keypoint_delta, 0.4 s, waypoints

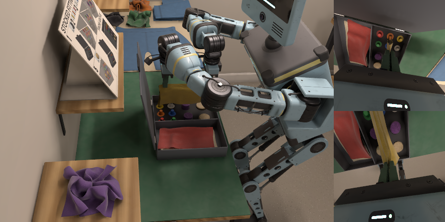R 216 935 1220, -1 100 0, -10 0 99, 4. L 24 926 1200, -4 100 -1, -9 0 100, 2. Base. Camera 1126, 2 67 74, 100 -3 0

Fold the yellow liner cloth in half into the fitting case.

R500500501500500496499500505 L500500501499500504500500495 B500525500
